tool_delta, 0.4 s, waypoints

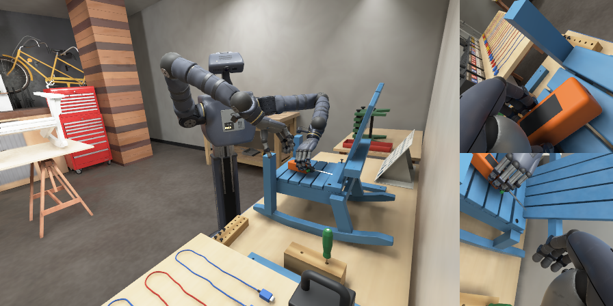R 155 252 772, 20 92 -35, 87 0 49, 63, tips 15 8 124, 21 86 125, 4 86 125, -12 87 122, -26 82 111. L 321 406 996, 0 98 -18, 80 11 59, 36, tips 15 -23 124, 21 -74 125, 4 -74 125, -13 -74 121, -27 -71 109. Base. Camera 664, -2 30 95, 100 7 0

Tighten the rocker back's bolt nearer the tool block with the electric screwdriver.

R500500500500500500499t500500500i500500500r500500500l499504499 L509506499503502518485t501466488i500518495m500509497r500504499l500499500 B500500500
